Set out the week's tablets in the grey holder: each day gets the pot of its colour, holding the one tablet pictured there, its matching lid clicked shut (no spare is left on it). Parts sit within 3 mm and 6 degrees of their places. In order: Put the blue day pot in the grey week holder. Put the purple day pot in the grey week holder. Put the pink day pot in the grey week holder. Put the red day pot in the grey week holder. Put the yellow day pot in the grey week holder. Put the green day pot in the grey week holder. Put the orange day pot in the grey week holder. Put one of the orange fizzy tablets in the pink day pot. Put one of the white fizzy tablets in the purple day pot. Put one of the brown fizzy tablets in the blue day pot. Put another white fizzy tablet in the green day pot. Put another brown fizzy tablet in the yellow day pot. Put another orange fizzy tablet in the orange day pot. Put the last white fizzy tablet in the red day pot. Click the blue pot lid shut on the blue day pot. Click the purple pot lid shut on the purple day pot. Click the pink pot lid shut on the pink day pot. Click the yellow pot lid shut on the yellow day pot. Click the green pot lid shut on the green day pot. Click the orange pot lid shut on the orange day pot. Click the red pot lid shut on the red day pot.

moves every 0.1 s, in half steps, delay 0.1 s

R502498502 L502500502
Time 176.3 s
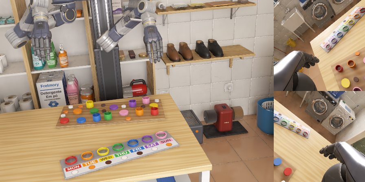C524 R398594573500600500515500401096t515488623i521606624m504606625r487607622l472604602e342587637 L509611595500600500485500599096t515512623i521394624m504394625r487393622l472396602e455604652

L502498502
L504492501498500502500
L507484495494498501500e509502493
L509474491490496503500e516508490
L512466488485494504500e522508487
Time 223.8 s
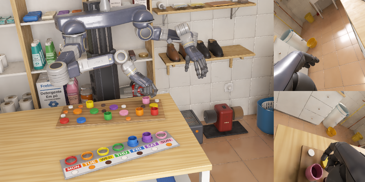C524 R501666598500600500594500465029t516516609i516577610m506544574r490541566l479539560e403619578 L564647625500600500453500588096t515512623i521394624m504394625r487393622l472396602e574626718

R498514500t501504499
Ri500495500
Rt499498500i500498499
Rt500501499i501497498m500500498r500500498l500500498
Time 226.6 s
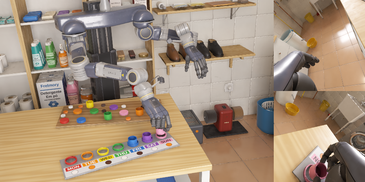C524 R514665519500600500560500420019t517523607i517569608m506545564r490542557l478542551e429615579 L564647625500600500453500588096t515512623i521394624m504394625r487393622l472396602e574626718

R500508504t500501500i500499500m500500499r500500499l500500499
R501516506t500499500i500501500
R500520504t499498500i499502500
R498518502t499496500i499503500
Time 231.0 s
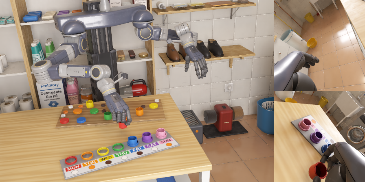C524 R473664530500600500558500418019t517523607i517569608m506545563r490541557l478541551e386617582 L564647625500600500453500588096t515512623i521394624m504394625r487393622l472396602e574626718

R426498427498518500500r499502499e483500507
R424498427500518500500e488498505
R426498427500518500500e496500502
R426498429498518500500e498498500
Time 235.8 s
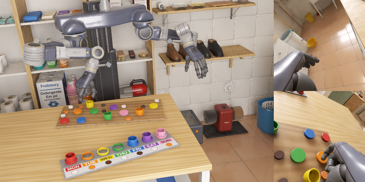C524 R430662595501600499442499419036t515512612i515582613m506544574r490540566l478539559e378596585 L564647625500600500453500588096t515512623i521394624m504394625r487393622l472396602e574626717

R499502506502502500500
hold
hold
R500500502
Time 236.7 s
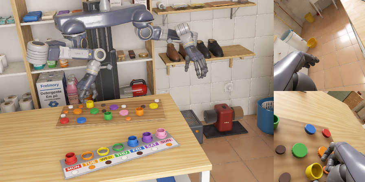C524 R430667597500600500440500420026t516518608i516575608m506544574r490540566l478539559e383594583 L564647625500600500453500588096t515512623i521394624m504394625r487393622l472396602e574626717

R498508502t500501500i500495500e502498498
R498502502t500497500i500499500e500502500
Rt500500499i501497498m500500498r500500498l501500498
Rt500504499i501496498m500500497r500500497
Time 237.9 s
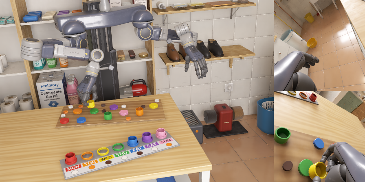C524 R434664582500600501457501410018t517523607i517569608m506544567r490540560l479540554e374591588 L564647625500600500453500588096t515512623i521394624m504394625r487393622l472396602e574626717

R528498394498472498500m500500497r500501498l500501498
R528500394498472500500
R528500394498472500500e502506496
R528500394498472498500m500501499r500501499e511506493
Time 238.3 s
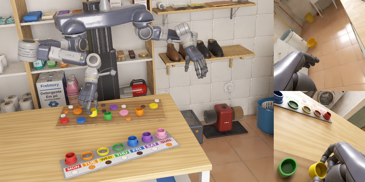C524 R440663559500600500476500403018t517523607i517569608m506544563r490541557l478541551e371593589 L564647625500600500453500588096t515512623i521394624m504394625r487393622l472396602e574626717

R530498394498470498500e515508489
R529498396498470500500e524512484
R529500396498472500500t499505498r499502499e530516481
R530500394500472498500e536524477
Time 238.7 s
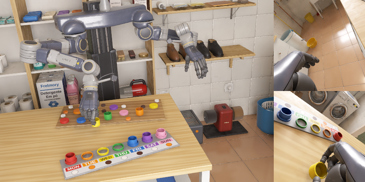C524 R446663535499600500498500400019t517523607i517569608m506545562r490542556l478541551e374594587 L564647625500600500453500588096t515512623i521394624m504394625r487393622l472396602e574626718

R529500394500472498500e542526476
R529500398498472498500e550528474
R526500408498474498500e552532477
R523500420498476500500e554534479
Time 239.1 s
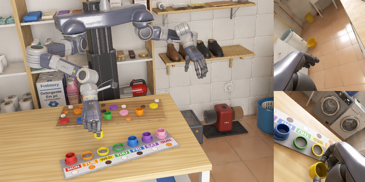C524 R452663512500600501519501402019t517523607i517569608m506545562r489543556l478541551e383599582 L564647625500600500453500588096t515512623i521394624m504394625r487393622l472396602e574626718

R520504437498478500500e548528482
R514512459498480498500
R508512477498486498500
hold
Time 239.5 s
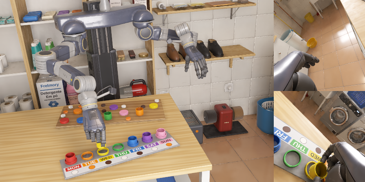C524 R456665498500600500535500406019t517523607i517569608m506545562r489543556l478541551e392606579 L564647625500600500453500588096t515512623i521394624m504394625r487393622l472396602e574626718

R502502500500498500500
hold
hold
hold
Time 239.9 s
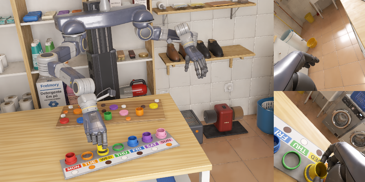C524 R457666496500600500538500407019t517523607i517569608m506545562r489543556l478541551e394607578 L564647625500600500453500588096t515512623i521394624m504394625r487393622l472396602e574626718

hold
hold
R500496504
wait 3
R500510502t500503499i501496499
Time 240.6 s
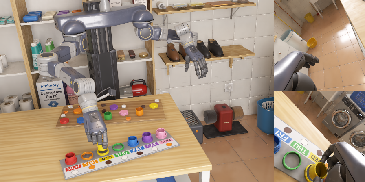C524 R457665496500600500538500407019t517523607i517569608m506545562r489543556l478541551e393607578 L564647625500600500453500588096t515512623i521394624m504394625r487393622l472396602e574626718

R498520500t499500500i500499500
R498522500t500498500i500501500
R498516502t500497500i500503500
Rt500496500i500504500
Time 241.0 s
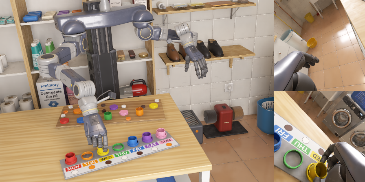C524 R457669496500600500538500407020t516522607i517570608m506545562r489543556l478541551e394609578 L564647625500600500453500588096t515512623i521394624m504394625r487393622l472396602e574626718

R500496504t499493502i499508500m500499503r500499502l500500502
R499480506t499491505i498510505m500499507r501496504l501497503
R499464512500498500500m500498507r500499505l501498505
R499460536500494500500t499497503m500499507r500499503l500499502e471470505
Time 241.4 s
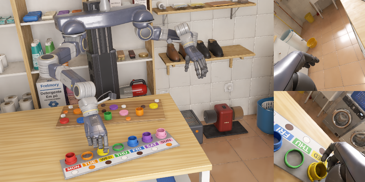C524 R457669497500600500538500407031t516515609i516578610m506544566r490542558l478541553e393609579 L564647625500600500453500588096t515512623i521394624m504394625r487393622l472396602e574626718

R498464564500492500500m500500505r500501504l500500502
R496478588500490500500m500501504l500500502
R497490600500490500500r500501503
R497496602500490500500r500500502l501500502e446484525
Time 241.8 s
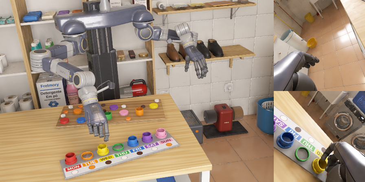C524 R457662509500600500543500410036t515512612i515582613m506543573r490541563l478539556e384603582 L564647625500600500453500588096t515512623i521394624m504394625r487393622l472396602e574626718

R499498602502490500500l501500502e452482526
R499500604502490500500r500499501e456484526
R499502604502488500500r500499501l500500501e462488525
R499498602500488500500l500500501e468488523
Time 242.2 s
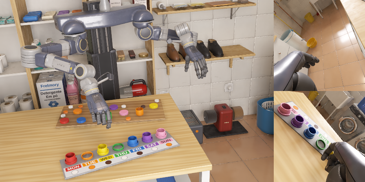C524 R457661531500600500549500413036t515512612i515582613m506544574r490541565l479539559e372599588 L564647625500600500453500588096t515512623i521394624m504394625r487393622l472396602e574626718

R497498602500490500500e468492523
R497500596502490500500r500500501e474494520
R499502584502490500500e483498515
R500508564e489506507
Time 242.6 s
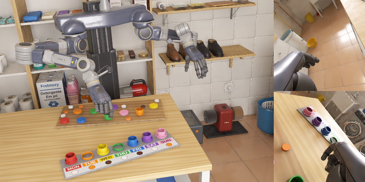C524 R456661553500600499556499417036t515512612i515582613m506544574r490540566l479539560e365597593 L564647625500600500453500588096t515512623i521394624m504394625r487393622l472396602e574626717

R500512544502496500500e494506503
R500510522
R499504508500498500500
hold
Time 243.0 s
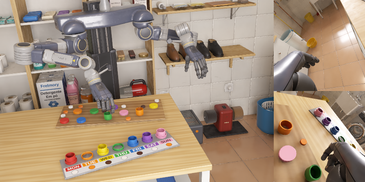C524 R456663563500600500559500419036t515512612i515582613m506544574r490540566l479539560e363598594 L564647625500600500453500588096t515512623i521394624m504394625r487393622l472396602e574626717

hold
R498498500
hold
R498510500t501507494i501492494
R498530500t502512494i502488495
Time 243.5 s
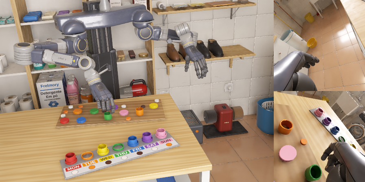C524 R456663563500600500560500420035t515512612i515582613m506544574r490540566l479539560e363598594 L564647625500600500453500588096t515512623i521394624m504394625r487393622l472396602e574626717

R498534500i502489496
R498520502i501494499
R498508502t500501500i500495500
Rt500498500i500498499r500500499
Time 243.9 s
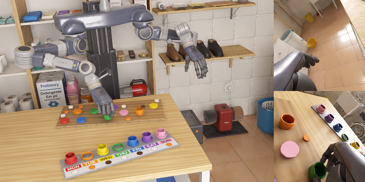C524 R456669562500600500560500420019t517522606i517570608m506544574r490540566l479539560e363602594 L564647625500600500453500588096t515512623i521394624m504394625r487393622l472396602e574626717

Rt500500499i501496498m500500498r500500497l500500498
R498498502t500504499i501495498m500500497l501500497
R500488498m500500497r500500497
R503472492500502500500t501506499i501494499m500500497r500500497l501501497
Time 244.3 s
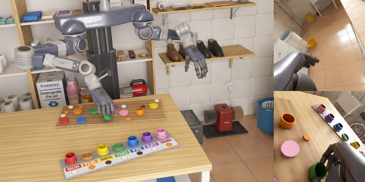C524 R456669562500600500559500420019t516522606i517568607m506544572r490540564l479539557e363602594 L564647625500600500453500588096t515512623i521394624m504394625r487393622l472396602e574626717

R509468471500504500500t501506498i501493498m500500497r500500497e515476489
R515476441500504500500m500500497r500500497l500500498e526484480
R522486416500506500500t500506498m500500497r500500497l500500498e539496471
R525494400500508500500e549502466
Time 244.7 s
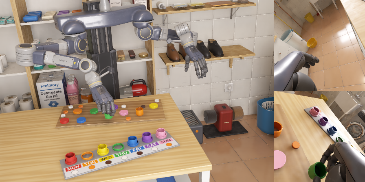C524 R458664553500600500557500418018t517523607i517569608m506544568r490540560l479540555e366598592 L564647625500600500453500588096t515512623i521394624m504394625r487393622l472396602e574626717

R525498396500508500500m500500497r500501497l500501498e551510466
R525498396498508500500e557514467
R525500396498508500500m500500497l500501498e563514467
R528498394498508498500e571516468
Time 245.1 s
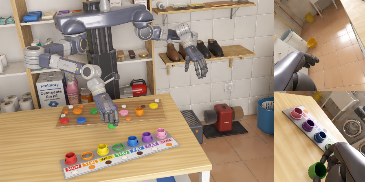C524 R464664530499600501552501415018t517523607i517569608m506544565r490541557l478541552e377600585 L564647625500600500453500588096t515512623i521394624m504394625r487393622l472396602e574626718

R525496398498508498500m500501498r499501499l500501499
R522498406498508500500
R519504423498508500500
R513510447
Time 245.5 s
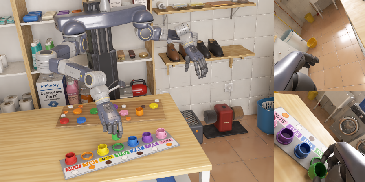C524 R470664508500600501547501412019t517523607i517569608m506545563r490542556l478542551e392604579 L564647625500600500453500588096t515512623i521394624m504394625r487393622l472396602e574626717

R507512470498502500500
R501504488498502500500
hold
hold
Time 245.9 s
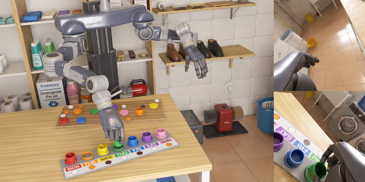C524 R471665502500600500546500411019t517523607i517569608m506545563r490542556l478542551e400607577 L564647625500600500453500588096t515512623i521394624m504394625r487393622l472396602e574626718

hold
R496508500t500503499i501496499
R494518497t501500500i500499500e504506500
R496522500t500498500i500501500e510506497
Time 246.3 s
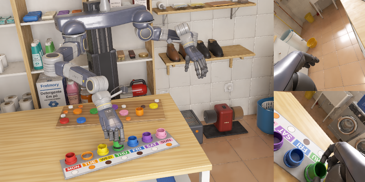C524 R471667502500600500545500411019t517523607i518569608m506545563r490542556l478542551e400607577 L564647625500600500453500588096t515512623i521394624m504394625r487393622l472396602e574626718

R498518500t499497500i499503500
Rt499496500i500504500
R500500504t498492502i499508500m500499503r500499502l500499501
R501480506500498500500t498491505i498510505m500499507r501497503l500499503
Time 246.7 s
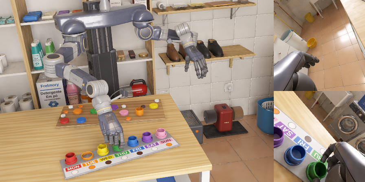C524 R471670501500600500545500411025t517519607i517573608m506545563r490542556l478542551e400609577 L564647625500600500453500588096t515512623i521394624m504394625r487393622l472396602e574626718

R503464514500494500500m500499508r500499506
R511458539500488500500t499497503m500500506r500500504l501499505
R518462566500486500500t500500501m500500505r500500503
R526476589500484500500r500500502l500500503e471476505
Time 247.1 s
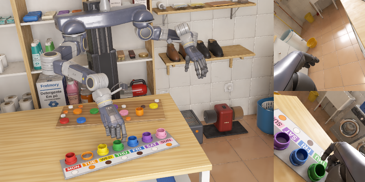C524 R473663507500600500551500414037t515511612i515582613m506544571r490540562l478540556e398606578 L564647625500600500453500588096t515512623i521394624m504394625r487393622l472396602e574626718

R529490599500480500500r500500502l500500502e471478507
R531498603500480500500r500500502
R533500603500480500500r500500502
R533500603502480500500r500500502l501500501
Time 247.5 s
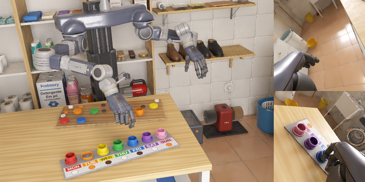C524 R480661528500600499562499422036t515512612i515582613m506544574r490540564l478540558e391601579 L564647625500600500453500588096t515512623i521394624m504394625r487393622l472396602e574626718

R533498603502482500500e496490502
R533498603500482500500l500499501e502486500
R531500601500480500500l500499501e512494497
R530500595502480500500e510498497
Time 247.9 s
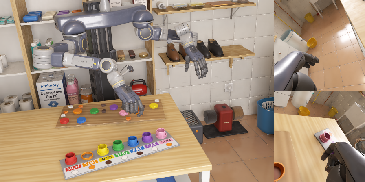C524 R487661551500600499573499432036t515512612i515582613m506544574r490540566l479539559e390599580 L564647625500600500453500588096t515512623i521394624m504394625r487393622l472396602e574626718

R526502587502484500500e514500495
R518508566502488500500e516504495
R514510543500490500500
R506510521500494500500
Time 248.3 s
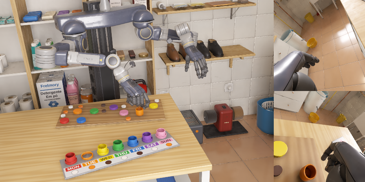C524 R492662567500600500580500440036t515512612i515582613m506544574r490540566l479539560e392599579 L564647625500600500453500588096t515512623i521394624m504394625r487393622l472396602e574626718

hold
R498500502
R498498502
R498502502t501504494i501496494
R496518500t502512494i502488494
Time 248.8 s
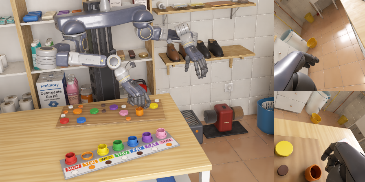C524 R493663569500600500581500442035t515512612i515582613m506544574r490540566l479539560e393600579 L564647625500600500453500588096t515512623i521394624m504394625r487393622l472396602e574626718

R496536502i502489496
R496530502t501510498
R498514502t500501500i501495500
R498504500t499496500i500499500
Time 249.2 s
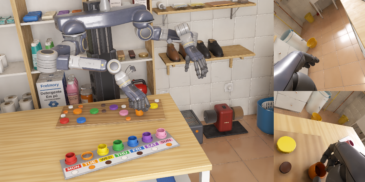C524 R493669569500600500581500442019t517523606i517571608m506544574r490540566l479539560e393603579 L564647625500600500453500588096t515512623i521394624m504394625r487393622l472396602e574626718

Rt499498500i500496499m500500499r500500499l500500498
Rt500503499i500495498m500500497r500500497l501500497
R498496502i501495498
R498482500500502500500t501506498i501494498m500500497r500500497l501501497e500488500
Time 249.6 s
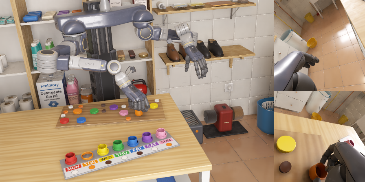C524 R493669568500600500581500442019t516521606i517568607m506544572r490540564l479539558e393604579 L564647625500600500453500588096t515512623i521394624m504394625r487393622l472396602e574626718

R494468495500504500500t500506498i501493498m500500497r500500497e496474502
R486460481500508500500m500500497l500500498
R473460463500512500500m500500497r500500497l500500498
R459470442500516500500m500500497l500500498
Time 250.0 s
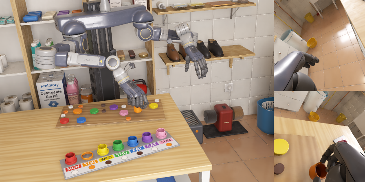C524 R491663565500600500578500438018t517523607i517569608m506544568r490540561l479540555e392600579 L565647625500600500453500588096t515512623i521394624m504394625r487393622l472396602e574626717

R448482425500518500500e465494511
R443492417500518500500m500500497r500501498l500501498e467496511
R443498415500518500500e473504510
R443500415500520500500e479504508
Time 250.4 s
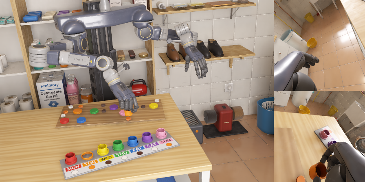C524 R480660549500600500570501428018t517523607i517569608m506544565r490540558l479540553e385598581 L564647625500600500453500588096t515512623i521394624m504394625r487393622l472396602e574626718

R443498415498520500500m500501499r500501499l500501499e483506507
R443498415498518500500e488508505
R443498417500518500500e492508503
R443498415500520500500m500501499r499501499e500506500
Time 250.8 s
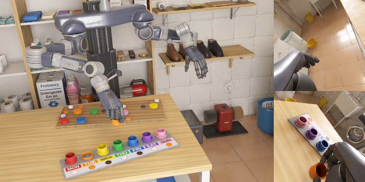C524 R468660530500600500559500419019t517523607i517569608m506545563r490541557l478541551e380599583 L564647625500600500453500588096t515512623i521394624m504394625r487393622l472396602e574626718

R443498415498520500500
R445498415498520500500
R445498417498520500500
R445500419500518500500e523508490
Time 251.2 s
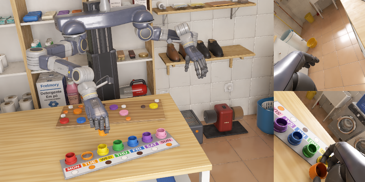C524 R456659511500600500546500411019t517523607i517569608m506545562r490542556l478542551e381601583 L564647625500600500453500588096t515512623i521394624m504394625r487393622l472396602e574626717

R445502421500518500500
R454510432498516500500
R463518446498514500500
R477522464498512500500
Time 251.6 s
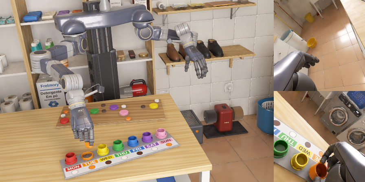C524 R445661494500600501534500406019t517523607i517569608m506545562r490542556l478542551e386604581 L564647625500600500453500588096t515512623i521394624m504394625r487393622l472396602e574626718

R488524481498508500500
R495516493498504502500
R498504502
hold
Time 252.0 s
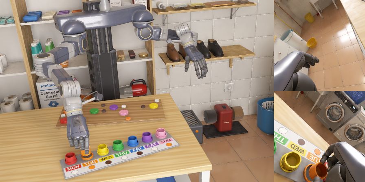C524 R442666490500600500529500404019t517523607i517569608m506545562r490542556l478542551e389608580 L564647625500600500453500588096t515512623i521394624m504394625r487393622l472396602e574626718

hold
R500508504t499503499i501494498r500501499
R502516504t500501499i501498499r500501500
R502520502t500499500i500501500r500499500
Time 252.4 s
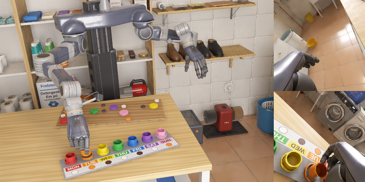C524 R442667490500600500529500404019t517523607i517569608m506545562r490543556l478542551e389608580 L564647625500600500453500588096t515512623i521394624m504394625r487393622l472396602e574626718

R502518502t500497500i500502500r500499500
Rt499496500i499503500
Rt498496500i499504500
Rt499498500i499505500m500499505r500500503l500499501
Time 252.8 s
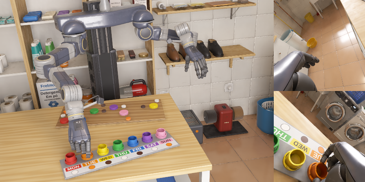C524 R443670490500600500529500404024t516520607i517572608m506545562r490542556l478542551e390610580 L564647625500600500453500588096t515512623i521394624m504394625r487393622l472396602e574626718

R498494502m500498507r500499503l501498505
R498482502t501500500m500498507r500499507l500499504e504486496
R502470504m500500506l500499503
R508470519500490500500m500500505r500500504l500500502
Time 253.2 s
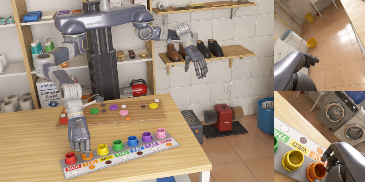C524 R443668490500600500529500404026t516518607i516576608m506543570r490540562l478540555e389608580 L564647625500600500453500588096t515512623i521394624m504394625r487393622l472396602e574626718

R517478536500480498500i500499500r500500502
R527488557500476498500r500500502l501500502
R540496574500474500500r500500502
R548498589500470500500l500500502e471494511
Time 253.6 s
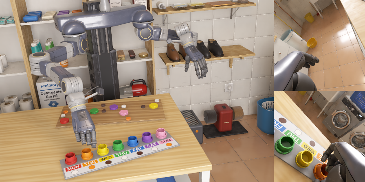C524 R447664499500600500543500410026t516518607i516575608m506543574r490540565l479540557e384607581 L564647625500600500453500588096t515512623i521394624m504394625r487393622l472396602e574626718

R552498597502470500500e473488512
R553498601502470500500l500500501e479492510
R553500601500470500500e485498507
R553500599500468500500e491500505
